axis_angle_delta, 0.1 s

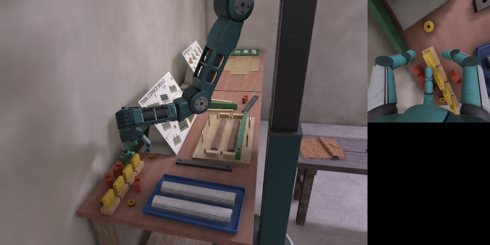R 456 149 98, 6 -25 -97, -54 81 -24, 51, tips 0 -40 153, 35 20 152, -18 11 153. Base. Camera -35 952 701, 28 -83 -47, -96 -28 -8

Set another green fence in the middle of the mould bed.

position: 4.0 -1.4 -0.2; rotation: 0.37 -0.21 -0.91 1.7; index: 0.0 0.0 0.0; middle: 0.0 0.0 0.0
base: 0.0 0.0 0.0
